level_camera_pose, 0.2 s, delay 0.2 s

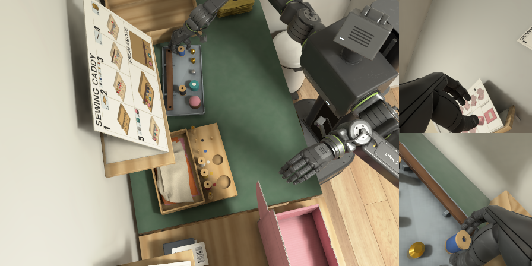R -140 1417 925, 1 100 0, -98 1 -20, 42, tips 13 12 105, 20 67 106, 6 67 105, -9 34 56, -18 33 50. L 179 968 261, -71 54 -45, 46 84 29, 26, tips 13 -20 104, 18 -59 105, 4 -59 105, -11 -60 102, -23 -61 92. Base. Camera 1458, -4 93 36, 100 4 0
R465854481501600500402501480042t500500500i500500500m500500500r500500500l500500500 L545742315429554455546584529026t500500500i500500500m500500500r500500500l500500500 B500500500

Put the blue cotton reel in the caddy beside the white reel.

R465854481501600500402501480036t500504500i500496500m500496500 Lr500501499
